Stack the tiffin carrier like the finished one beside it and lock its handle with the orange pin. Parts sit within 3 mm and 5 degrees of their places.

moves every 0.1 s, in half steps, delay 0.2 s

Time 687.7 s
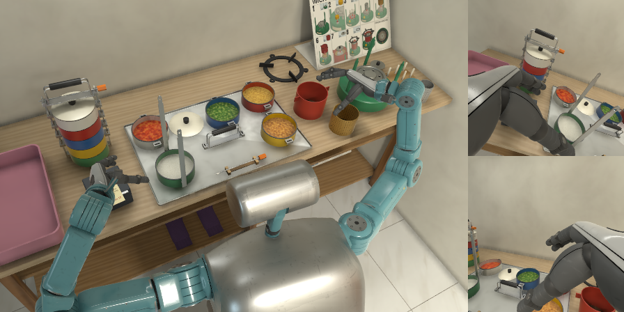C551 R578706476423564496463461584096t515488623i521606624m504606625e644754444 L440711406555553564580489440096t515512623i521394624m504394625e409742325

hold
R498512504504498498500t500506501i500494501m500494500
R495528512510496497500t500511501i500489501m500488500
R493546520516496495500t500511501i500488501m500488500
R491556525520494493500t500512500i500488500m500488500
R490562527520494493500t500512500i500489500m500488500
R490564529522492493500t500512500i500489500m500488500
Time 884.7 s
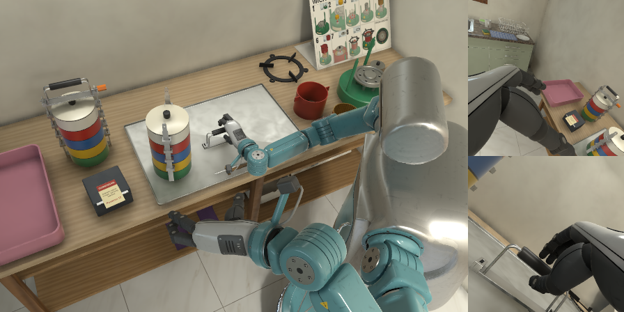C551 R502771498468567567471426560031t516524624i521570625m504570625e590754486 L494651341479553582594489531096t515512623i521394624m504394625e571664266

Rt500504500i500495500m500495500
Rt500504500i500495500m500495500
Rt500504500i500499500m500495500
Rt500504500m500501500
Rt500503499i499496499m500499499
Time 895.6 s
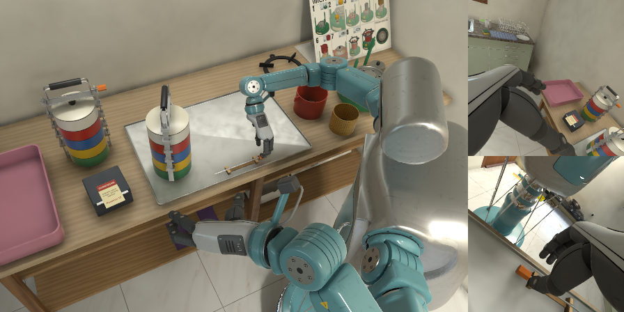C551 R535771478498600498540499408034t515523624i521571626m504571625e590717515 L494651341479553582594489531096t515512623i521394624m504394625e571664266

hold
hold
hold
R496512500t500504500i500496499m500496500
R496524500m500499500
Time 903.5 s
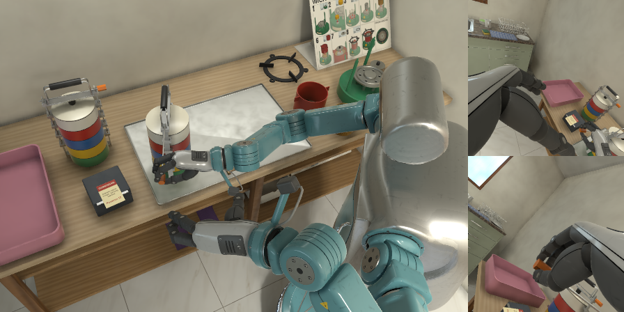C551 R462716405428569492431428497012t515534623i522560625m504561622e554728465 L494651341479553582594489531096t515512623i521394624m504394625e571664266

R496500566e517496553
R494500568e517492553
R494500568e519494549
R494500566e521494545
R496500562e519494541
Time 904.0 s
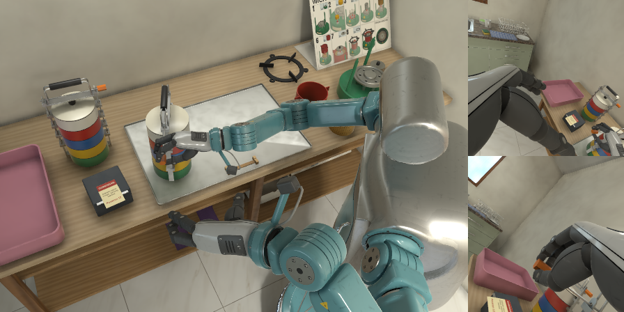C551 R461717422429569491430428498012t515534623i522560625m504561622e558728477 L494651341479553582594489531096t515512623i521394624m504394625e571664266

R495498556e518494537
R497500542e514494527
R498500528
R499500518
R499500514
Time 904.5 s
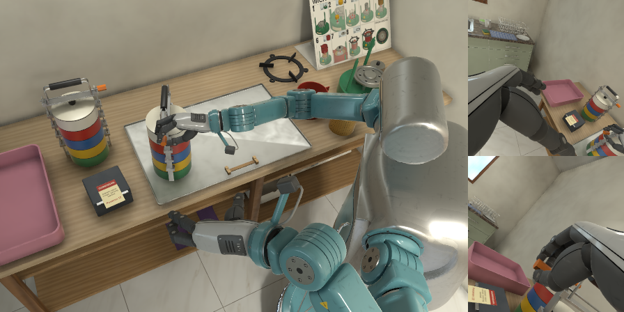C551 R460716437428569491431428498012t515534623i522560625m504561622e563726488 L494651341479553582594489531096t515512623i521394624m504394625e571664266

R499500512
R499500510
R498500506
hold
hold
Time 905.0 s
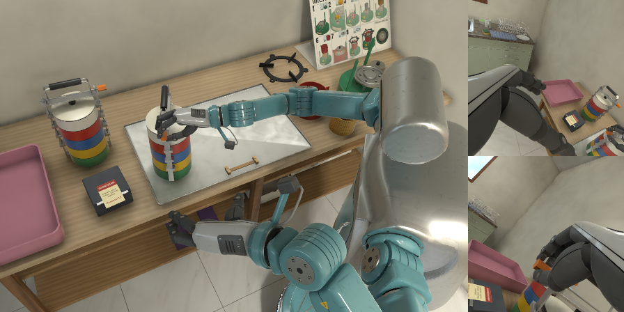C551 R460716441429569491431428498012t515534623i522560625m504561622e564725490 L494651341479553582594489531096t515512623i521394624m504394625e571664266

hold
R500500506
R501500512
R501500514
R499500512
hold
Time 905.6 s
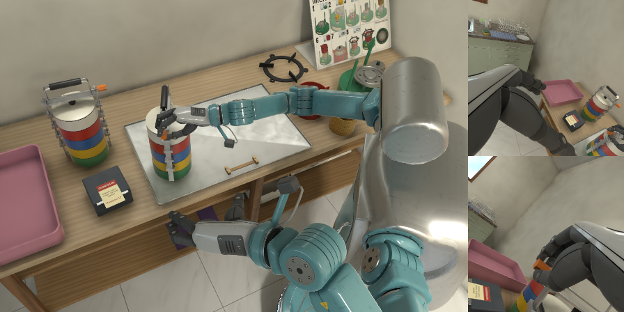C551 R460716443429569492430428498012t515534623i522560625m504561622e565725491 L494651341479553582594489531096t515512623i521394624m504394625e571664266

R500500502500500502500
hold
hold
Rt500506498i500497499m500497499
Rt500502500i500499500m500499500
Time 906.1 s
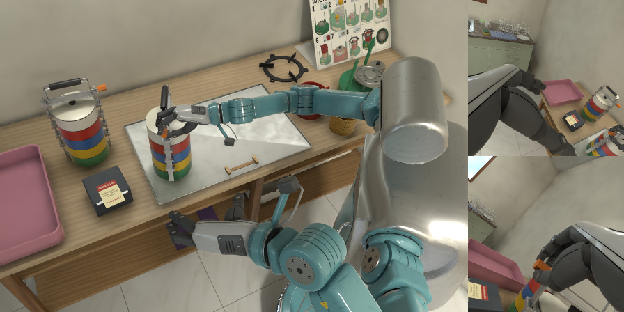C551 R460717444428569491431428498012t515534623i522560625m504561622e565726491 L494651341479553582594489531096t515512623i521394624m504394625e571664266

Rt500499500i500501500m500501500
Rt500499500i500502500
Rt500498500i500502500m500502500
Rt500498500i500503500m500503500
Rt500497500i500503500m500504500
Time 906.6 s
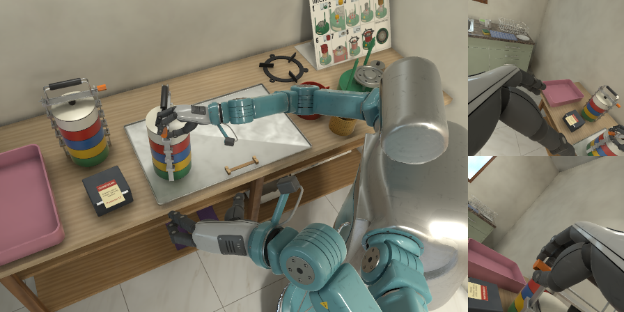C551 R460717444428569491431428498015t515532624i523561625m504562622e565726491 L494651341479553582594489531096t515512623i521394624m504394625e571664266

Rt500495500i500505500m500504501
Ri499505500m500503502
Rt500496501m500502503
Rm500502502
hold
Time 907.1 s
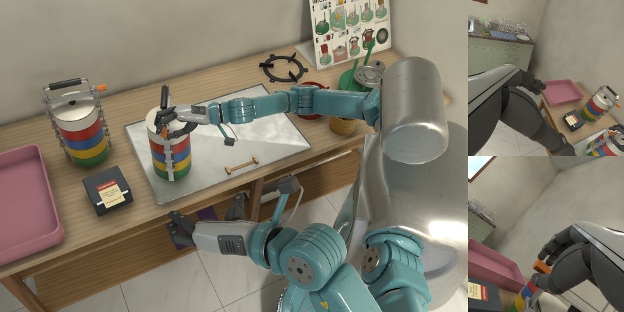C551 R460716444428569491431428498025t515527624i522567625m504567623e565726491 L494651341479553582594489531096t515512623i521394624m504394625e571664266

R500500496
R501500478
R507500457
R525496450
R544496461t501499500
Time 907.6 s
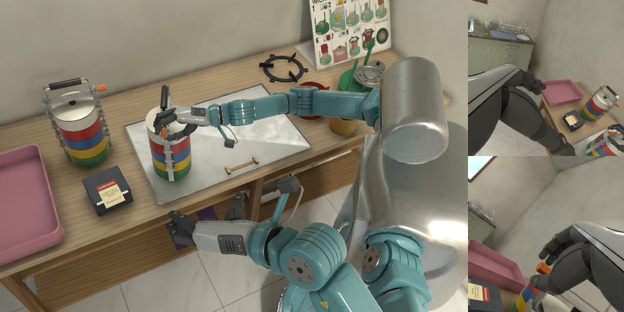C551 R460716441428569491431428498029t515525624i522569625m504569625e565726490 L494651341479553582594489531096t515512623i521394624m504394625e571664266

R568508490e528516524
R581522517e551522545
R574530530
R554532533
R534528526
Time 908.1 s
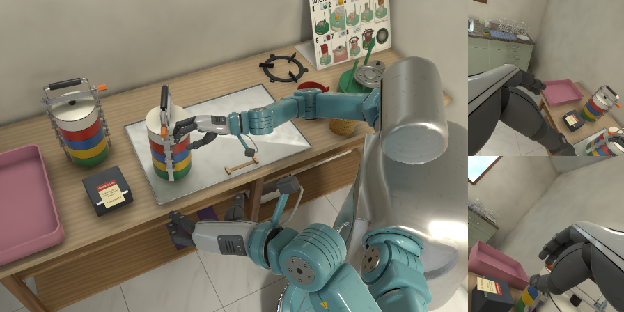C551 R475719437428569492431427498030t515524624i522569625m504569625e569731492 L494651341479553582594489531096t515512623i521394624m504394625e571664266

R521520519
R511510509
hold
hold
hold
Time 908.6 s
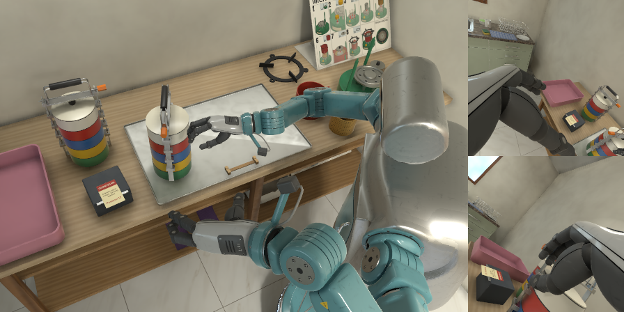C551 R482724442428569491431427498030t515524624i522569625m504569625e579734499 L494651341479553582594489531096t515512623i521394624m504394625e571664266

hold
hold
hold
hold
hold
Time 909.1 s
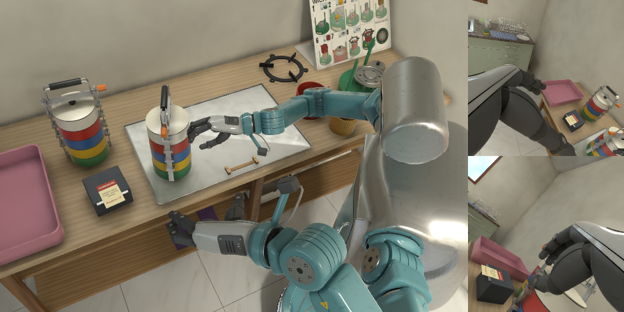C551 R482724442428569492431428498030t515524624i522569625m504569625e579734499 L494651341479553582594489531096t515512623i521394624m504394625e571664266

hold
hold
hold
hold
hold
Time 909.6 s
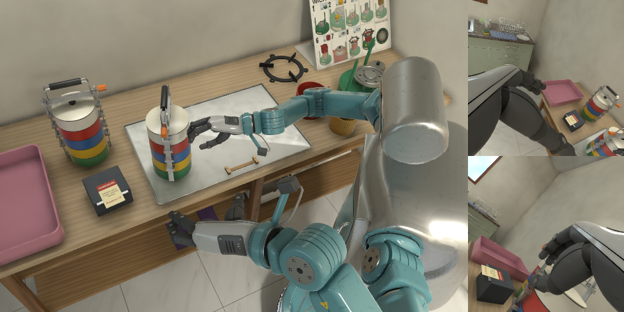C551 R482724442428569492431428498030t515524624i522569625m504569625e579734499 L494651341479553582594489531096t515512623i521394624m504394625e571664266

done
